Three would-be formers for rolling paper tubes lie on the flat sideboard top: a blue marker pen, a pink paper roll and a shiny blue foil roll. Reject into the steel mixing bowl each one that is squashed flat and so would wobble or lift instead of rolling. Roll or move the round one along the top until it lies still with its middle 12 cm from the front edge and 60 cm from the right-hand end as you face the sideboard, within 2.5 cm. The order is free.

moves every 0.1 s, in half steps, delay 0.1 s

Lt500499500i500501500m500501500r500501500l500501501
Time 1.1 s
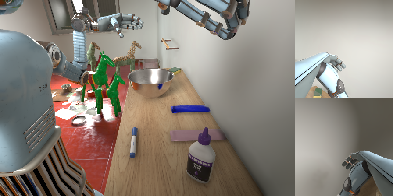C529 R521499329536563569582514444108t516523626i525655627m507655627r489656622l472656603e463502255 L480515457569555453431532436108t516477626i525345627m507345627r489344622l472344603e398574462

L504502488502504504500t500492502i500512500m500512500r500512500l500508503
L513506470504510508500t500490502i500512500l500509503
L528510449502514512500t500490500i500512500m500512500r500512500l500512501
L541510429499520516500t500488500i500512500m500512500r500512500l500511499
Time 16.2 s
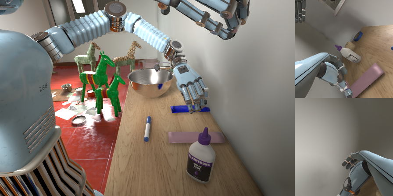C529 R521499329536563569581514444108t516523626i525655627m507655627r489656622l472656603e463502255 L537576374526596492495510599053t516445628i525376627m506376627r489375622l473373606e466501441

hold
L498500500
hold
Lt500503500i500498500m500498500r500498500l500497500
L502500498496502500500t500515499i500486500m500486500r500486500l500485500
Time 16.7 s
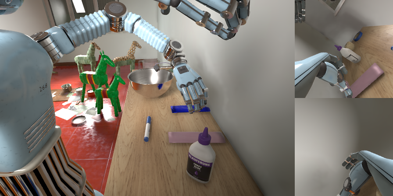C529 R521499329536563569582514444108t516523626i525655627m507655627r489656622l472656603e463502255 L536576374526596492495510599053t516445628i525376627m506376627r489375622l473373606e466501441

L504502494488506500500t500516499i500485500m500485500r500486500l501488500
L509512482482512499500r500489500
L517522471478514499500i500496500m500496500l500496500
L518540461490512500500t500502500
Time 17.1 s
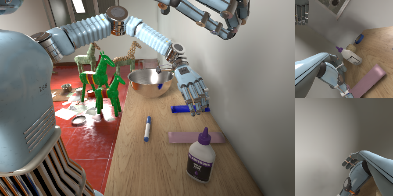C529 R521499329536563569582514444108t516523626i525655627m507655627r489656622l472656603e463502255 L537576373526595485498516599079t516458627i525363627m506363627r489362622l473360606e468507440

L512558452508510498500
L506554456520504499500
L501540470524500499500
L499524482520498499500
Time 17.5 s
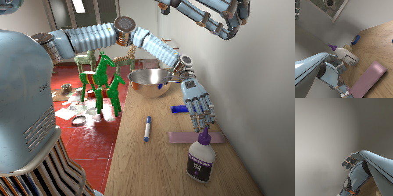C529 R522499329536563569581514444108t516523626i525655627m507655627r489656622l472656603e463502255 L541588362525595483507516599084t516461627i525361627m506361627r489360623l473357606e475515431

L500518488516498499500
L500510494510498498500
hold
hold
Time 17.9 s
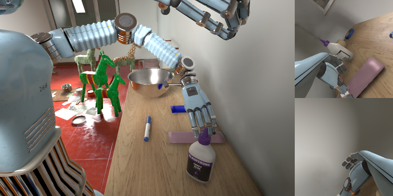C529 R522499329536563569581514444108t516523626i525655627m507655627r489656622l472656603e463502255 L541592360525597495506504600085t516462627i525361627m506361627r489360623l473357606e477512426

hold
L500512500t500498500i500502500m500502500r500502500l500502500
L498526500t500496500i500505500m500505500r500504500l500505500
L498532500t500496500r500504500
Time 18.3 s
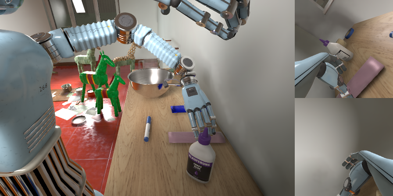C529 R521499329536563569582514444108t516523626i525655627m507655627r489656622l472656603e463502255 L541593360526597495505503600084t516461627i525361627m506361627r489361623l473357607e477513426

L500528500i500501500m500501500
L500522500i501500500m500500499
L500516500i500501500m500501500
L498510500i500501500m500501500
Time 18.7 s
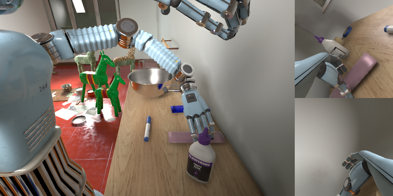C529 R522499329536563569582514444108t516523626i525655627m507655627r489656622l472656603e463502255 L541599360526597495505503600076t516457628i525364627m506365627r489364623l473362606e478517426

hold
L500502500502500500500
L500502500
hold
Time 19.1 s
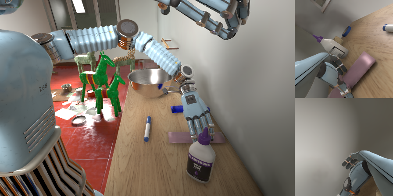C529 R521499329536563569582514444108t516523626i525655627m507655627r489656622l472656603e463502255 L541600360526597495505503600075t516457628i525365627m506366627r489364623l473362606e478518426

Lt500494500i500506500m500506500r500506500l500505500
Lt500499500i500501500m500501500r500507500l500507500
Lt500497500i500503500m500501500r500506500l500506500
Lt500495501i500505501m500502500r500505500l500505500
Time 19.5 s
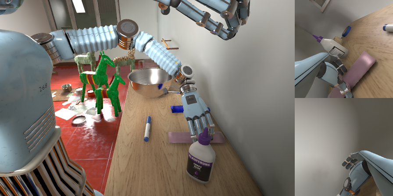C529 R521499329536563569581514444108t516523626i525655627m507655627r489656622l472656603e463502255 L541600360526597495505503600069t516453628i525367627m506368627r489370622l473368607e478518425

Lt500494501i500506501
hold
Lt500497500i500504500m500502500r500502500l500501500
Lt500497499i500504500m500502500l500501500
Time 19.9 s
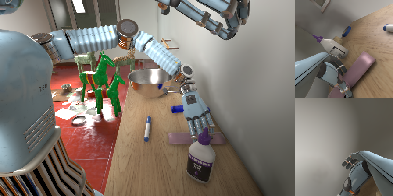C529 R521499329536563569581514444108t516523626i525655627m507655627r489656622l472656603e463502255 L541600360526597495505503600061t516448629i525371627m506371627r489374622l473371607e478518425

Lm500502500
Lt500497500i500504501m500503500r500502500l500503500
Lt500496500i500506500m500504500r500503500l500504500
Lt500496500r500503500
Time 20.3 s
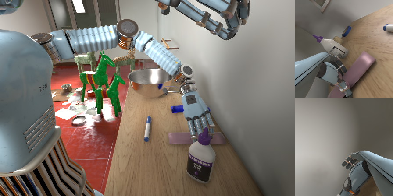C529 R521499329536563569581514444108t516523626i525655627m507655627r489656622l472656603e463502255 L541600360526597495505503600058t516446628i525372627m506372627r489376622l473374606e478518425

hold
Lt500496500m500503500r500502500l500501500
hold
Lr500501500
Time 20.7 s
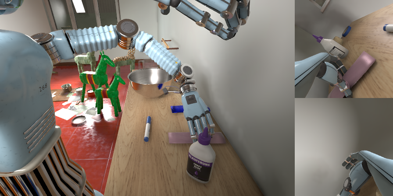C529 R521499329536563569582514444108t516523626i525655627m507655627r489656622l472656603e463502255 L541600360526597496505503600056t516446628i525374627m506374627r489378622l473376606e478518425

Lt501496500r500496500l500497499
Ll501497499
Lr500496500
Lr500496500l501498500
Lr500496500
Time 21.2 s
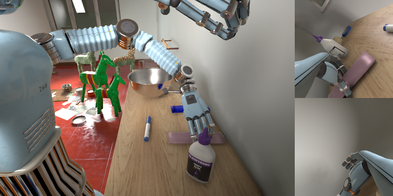C529 R521499329536563569582514444108t516523626i525655627m507655627r489656622l472656603e463502255 L541600360526597496505503600056t516446628i525374627m506374627r489375623l473374606e478518425

Lr500496500
Lr500496500l500499500
hold
hold
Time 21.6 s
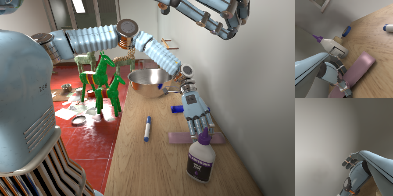C529 R521499329536563569582514444108t516523626i525655627m507655627r489656622l472656603e463502255 L541600360526597496505503600056t516446628i525374627m506374627r489369623l474372606e478518425

hold
L494482508498500500500
L487458514496498500500
L485434523494496500500r500499500l500499500
L483420535492496502500
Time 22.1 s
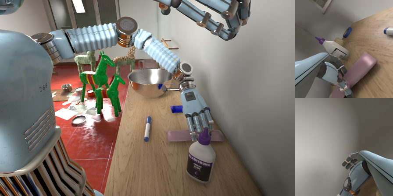C529 R522499329536563569582515444108t516523626i525655627m507655627r489656622l472656603e463502255 L540596361526596494505505600053t516445628i525375627m506375627r489368623l474371606e477514428

L482416547490494502500r500499500e460444549
L480418559490490500500l500499500
L479424571490488500500
L479432579490488502500
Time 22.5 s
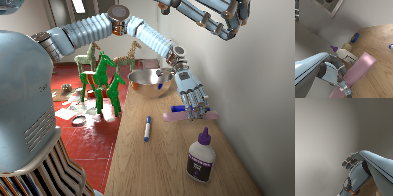C529 R522499329536563569582515444108t516523626i525655627m507655627r489656622l472656603e463502255 L536578371527596489499511599053t516445628i525375627m506375627r489367623l474370606e468503439

L477444585492488502500
L475452589492488500500
L470458593492486500500
L468466595494484500500
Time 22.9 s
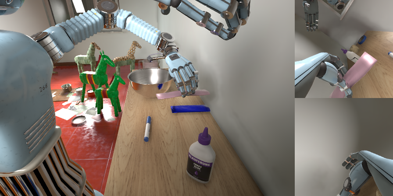C529 R522499329536563569582515444108t516523626i525655627m507655627r489656622l472656603e463502255 L531566387528595486491517598053t516445628i525375627m506375627r489367623l474370606e453498453

L466472595496484500500
L464476595496484500500
L462480595498482500500e420518543
L460484597500482500500
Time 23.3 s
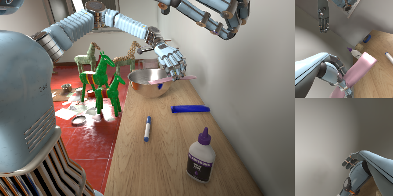C529 R522499329536563569582515444108t516523626i525655627m507655627r489656622l472656603e463502255 L524559407531594485479522595053t516445628i525375627m506375627r489367623l474370606e436498464

L456490596500482500500
L456496592500480502500
L455504590502476502500
L455512588506476502500
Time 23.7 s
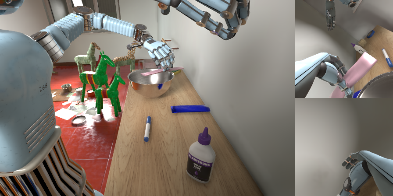C529 R522499329536563569582515444108t516523626i525655627m507655627r489656622l472656603e463502255 L515556429533594489466523591053t516445628i525375627m506375627r489367623l474370606e418502471

L455528582508474504500
L459544575510470508500
L470560553512472510500
L483568531514476511500
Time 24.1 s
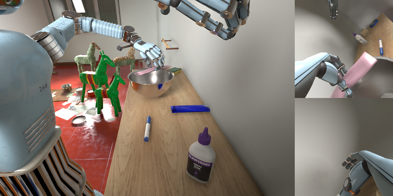C529 R521499329536563569582515444108t516523626i525655627m507655627r489656622l472656603e463502255 L504562450531595501445517582053t516445628i525375627m506375627r489367623l474370606e402506473

L493566514512480510500
L500558502510484508500
L502546496508490506500
L500534494506494504500
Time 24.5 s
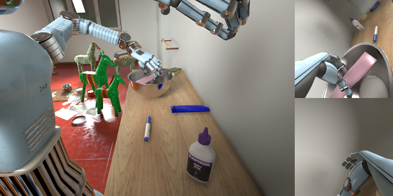C529 R522499329536563569581514444108t516523626i525655627m507655627r489656622l472656603e463502255 L502577455523597513432506573053t516445628i525375627m506375627r489367623l474370606e401506473

L500518496
hold
hold
hold
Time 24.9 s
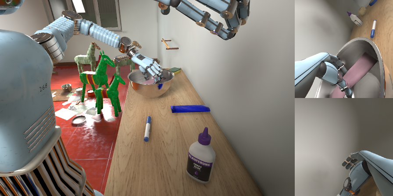C529 R521499329536563569581514444108t516523626i525655627m507655627r489656622l472656603e463502255 L502581454520597516430503571053t516445628i525375627m506375627r489367623l474370606e402506473

hold
L500498500t500498500i500502500l500499500
L500496500t500499500i500501500
Lt500501500i500499500m500499500r500499500
L498496498500498500500t500504500i500497500m500496500r500496500l500497500
L500490498498492496500t500505500i500495500m500494500r500494500l500495500
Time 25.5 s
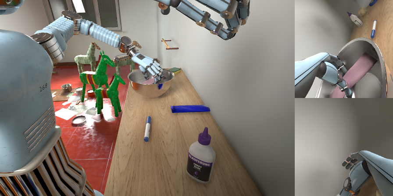C529 R522499329536563569582514444108t516523626i525655627m507655627r489656622l472656603e463502255 L502581455521597516430503571053t516445628i525375627m506375627r489367623l473369606e402506473

L502484496494486492500t500517499i500485500m500484500r500486500l500489501
L504474494490480490500t500516499i500486500m500488500r500491500l500493501
L506468492488476488500t500510499i500493500m500493500r500499499l500496500
L508468490486472487500r500505499l499498499
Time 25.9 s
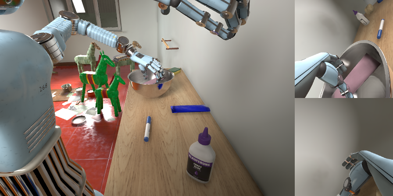C529 R522499329536563569582514444108t516523626i525655627m507655627r489656622l472656603e463502255 L503577454524596514423509564083t516460627i525360627m506361628r489354623l473359607e398506472

L513470486484470489500r500504500
L519468483484470487500
L521466479482470487500
L525466477482470487500
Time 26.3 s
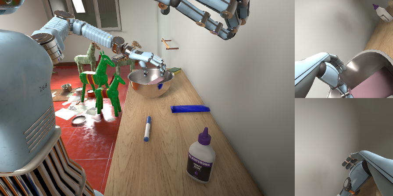C529 R522499329536563569582514444108t516523626i525655627m507655627r489656622l472656603e463502255 L506570451530595510413523543085t516461627i525360627m506360628r489359622l472357606e393505472

L531464475482472487500e516490501
L535464473482472487500e528490501
L537466471482470487500
L539468471482470489500
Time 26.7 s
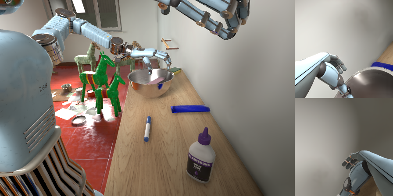C529 R521499329536563569581514444108t516523626i525655627m507655627r489656622l472656603e463502255 L513563445537593504408536519085t516461627i525360627m506360628r489359623l472357606e397503471

L541470470482470491500
L539476469484468495500
L537482469484468499500
L535490469484468501500
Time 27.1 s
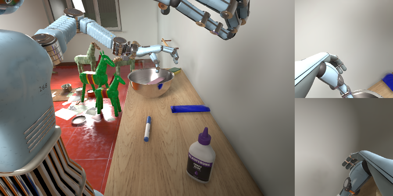C529 R521499329536563569581514444108t516523626i525655627m507655627r489656622l472656603e463502255 L522556439542591501410542491085t516461627i525360627m506360628r489359623l472357606e409503472

L535494469486468501500
L533500469488466502500
L529504469488466502500
L529512469488466502500
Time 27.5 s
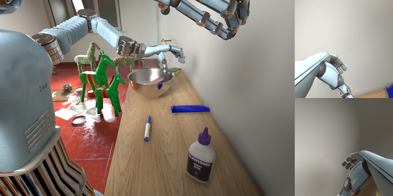C529 R521499329536563569581514444108t516523626i525655627m507655627r489656622l472656603e463502255 L530555432540592501415538464085t516461627i525360627m506360628r489359623l472357606e428504469

L529518469490466502500
L529522469492466502500
L527528467492464502500e594516438
L527536467490464500500e589522431
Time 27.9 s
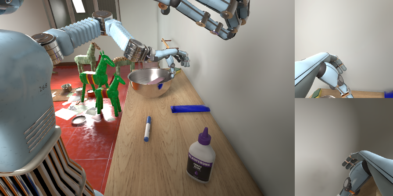C529 R522499329536563569581514444108t516523626i525655627m507655627r489656622l472656603e463502255 L535558426538592503425533443085t516461627i525360627m506360628r489359623l472357606e449508460

L527540467490466498500
L525548469492466500500
L525548469492466500500
L523550471490466498500
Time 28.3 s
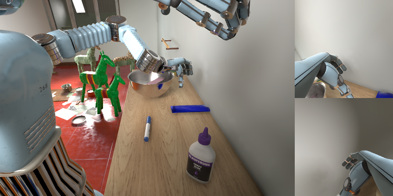C529 R522499329536563569581514444108t516523626i525655627m507655627r489656622l472656603e463502255 L541567419537593506444528422085t516461627i525360627m506360628r489359623l472357606e467514445

L519548473490466498500
L515546477488466500500
L513542480488466500500e528534439
L509538484488468498500e522528445
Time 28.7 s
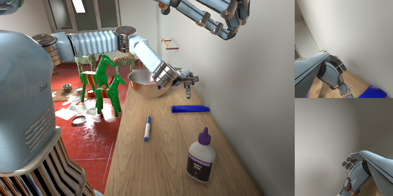C529 R522499329536563569581514444108t516523626i525655627m507655627r489656622l472656603e463502255 L546579412536593508470520407085t516461627i525360627m506360628r489359623l472357606e477524430

L506534488488470496500
L500532494488474498500
L496530498490478498500
L496524500492482498500
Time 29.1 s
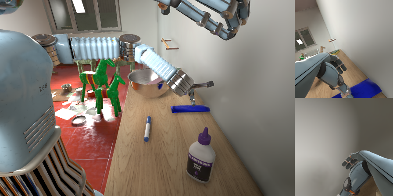C529 R522499329536563569581514444108t516523626i525655627m507655627r489656622l472656603e463502255 L548587409535593508493511401085t516461627i525360627m506360628r489359623l472357606e480531420

L494522500494488498500
L496512500496494498500
hold
hold
